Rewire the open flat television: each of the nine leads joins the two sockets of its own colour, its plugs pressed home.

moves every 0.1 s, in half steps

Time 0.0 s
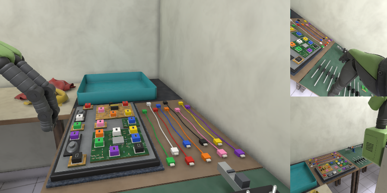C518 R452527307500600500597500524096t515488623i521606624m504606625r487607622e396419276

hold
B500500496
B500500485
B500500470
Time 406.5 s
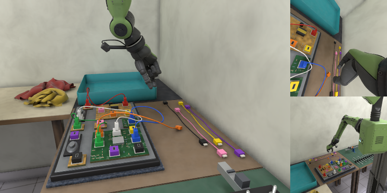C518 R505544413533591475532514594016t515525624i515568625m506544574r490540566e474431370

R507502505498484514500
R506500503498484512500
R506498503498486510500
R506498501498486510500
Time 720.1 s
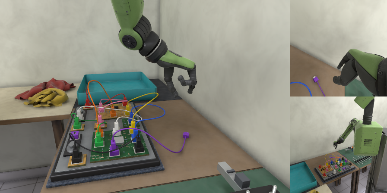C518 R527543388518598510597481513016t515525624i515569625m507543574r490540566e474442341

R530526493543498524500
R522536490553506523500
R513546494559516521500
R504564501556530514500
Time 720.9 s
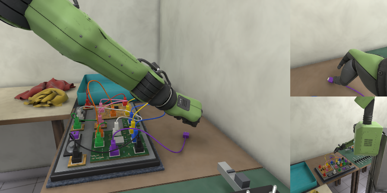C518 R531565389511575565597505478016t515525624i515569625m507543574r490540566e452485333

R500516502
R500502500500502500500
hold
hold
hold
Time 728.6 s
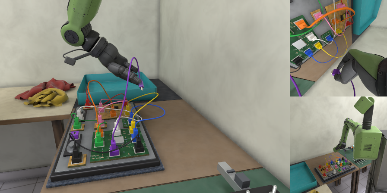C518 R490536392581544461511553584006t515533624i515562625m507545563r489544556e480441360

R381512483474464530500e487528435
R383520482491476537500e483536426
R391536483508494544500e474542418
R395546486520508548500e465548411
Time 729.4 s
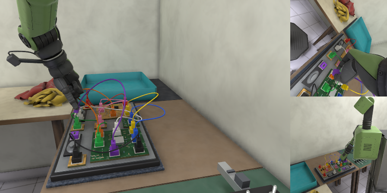C518 R443555387537591479483528595006t515533624i516562625m507545563r489544556e462461323

R465556502528512535500
R493550503522504524500
R506536501516502515500
R506522499510500510500t501514496i502485495
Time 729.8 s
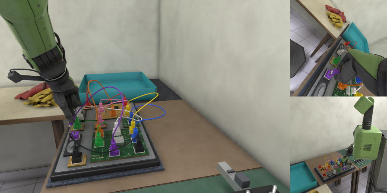C518 R441564388521597492483512598006t515533624i516562625m507545563r489544556e453467315

R504512499t501509498i501490497
R502506498502500502500t501507498i501492498
hold
R500502500500500500500
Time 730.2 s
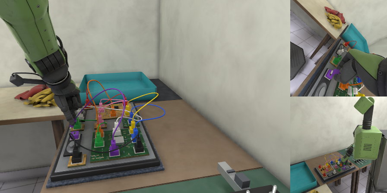C518 R441565388519598494483509598007t515532624i515562625m507545563r489544556e453467315

hold
hold
hold
hold
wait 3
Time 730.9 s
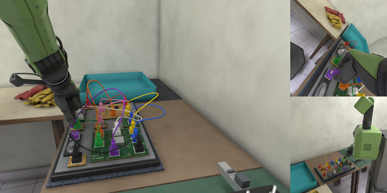C518 R441565388519598494483509598007t515532624i515562625m507545563r489544556e453467314

R510508504506500509500
R520516503513500517500
R518518501513500508500
R510516502509500495500t500507498i501493498m500500501r500499501
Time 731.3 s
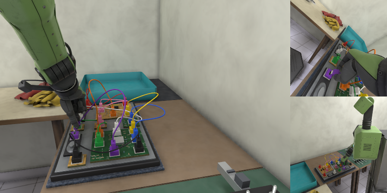C518 R444569389513599501483501598007t515532624i515563625m507545563r489544556e453467315

R500510500505500493500
R498504500503500496500
hold
hold
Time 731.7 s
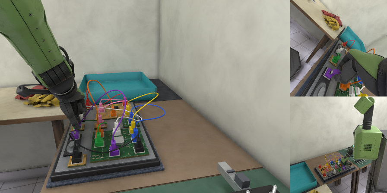C518 R444569389516599504483499598007t515532624i515563625m507545564r489543557e449470312

hold
hold
R498500500
hold
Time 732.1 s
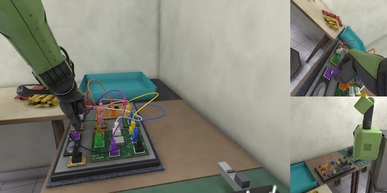C518 R444569389516599504483499598007t515532624i515563625m507545564r489543557e449470312

R498502500500500498500t501506499r500500501
R498504498m500500501
R498506498503500496500
Ri501494498
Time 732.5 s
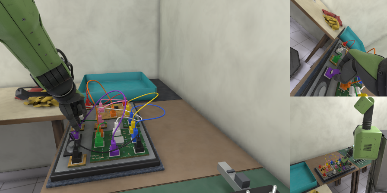C518 R444570388518598505483498598007t515532624i515562625m507545564r489543557e447471311

R498504500m499500501
R498502500500500498500r501499501
hold
Rt501508498i501493499
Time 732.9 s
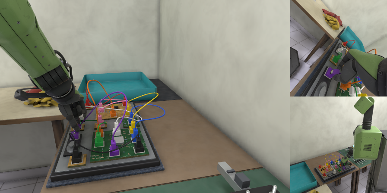C518 R444571388519598505483498598007t514531624i515562625m506544565r490542558e446473310

Rt502509497i501492498m500500499r500501499
Rt502510497i501491498
Rt503512497i502489497m500500498r500501498
R498502498t502513496i502487496
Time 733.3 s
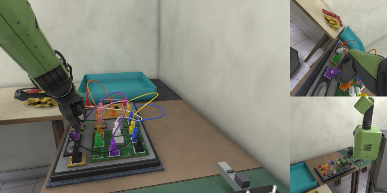C518 R444571389519598505483498598006t514532624i516562625m506544564r490543557e446473310

Rm500501499
R496502497
Rt503512496
R494500497
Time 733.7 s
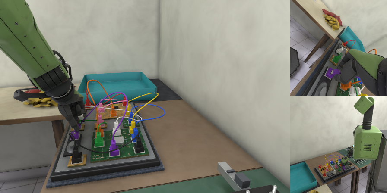C518 R444571388519598505483498598006t513533624i515562625m506545563r490543556e445473310

R492500497
R490500496
R492500497
R494502497
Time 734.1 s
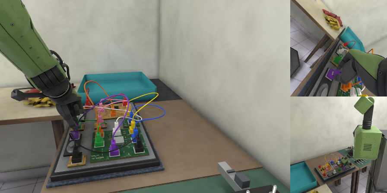C518 R442570388519598505483498598006t513532623i515562625m506545563r490543556e444473310

Rt505512497i502488496
hold
hold
hold
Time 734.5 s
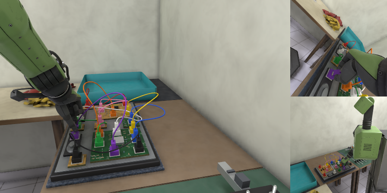C518 R442571388519598505483498598006t513532624i515562625m506545563r490543556e444473309

hold
hold
R496502497
R494502497
R492502497t506513497i502489497
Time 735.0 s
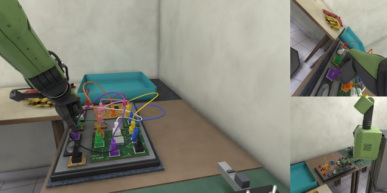C518 R442571388519598505483498598006t513532624i515562625m506545563r490543556e443473309

R493502495
R492504497502502500500t502512497i502488496
R492504497
hold
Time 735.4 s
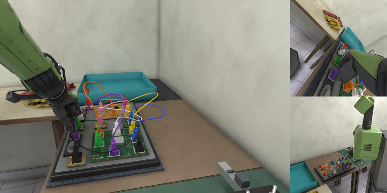C518 R440571388519598506483497599006t515532624i516562625m506545563r490543556e441475308

hold
hold
hold
R500502498
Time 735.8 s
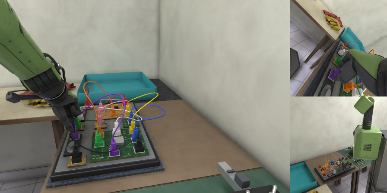C518 R440571388519598506483497599006t514532624i516562625m506545563r490543556e441475308

hold
hold
hold
hold
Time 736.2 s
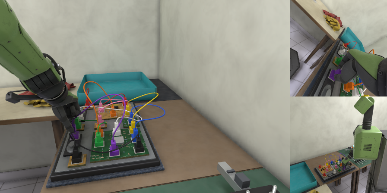C518 R440571388519598506484497599006t514532624i516562625m506545563r490543556e440475308

hold
hold
hold
hold
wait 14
